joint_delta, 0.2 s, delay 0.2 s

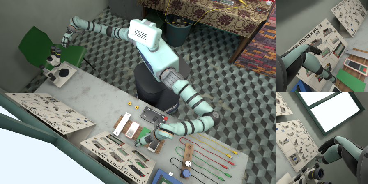R joints 34 63 22 87 127 -74 -29, 582 -421 308, 61 35 -71, 46 56 68, 16, tips 13 25 105, 18 54 106, 3 53 105. L joints -28 80 56 119 117 -76 49, 404 435 229, 5 -31 -95, -100 -10 -2, 81, tips 13 10 103, 18 -89 104, 3 -90 105. Torso joints 170. Base. Camera 469 605 1159, -18 -43 -89, -88 47 -5

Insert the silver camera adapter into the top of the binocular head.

R501500499499501499500499t500500500i500500500m500501500 L500500499500500500500500 B504494580
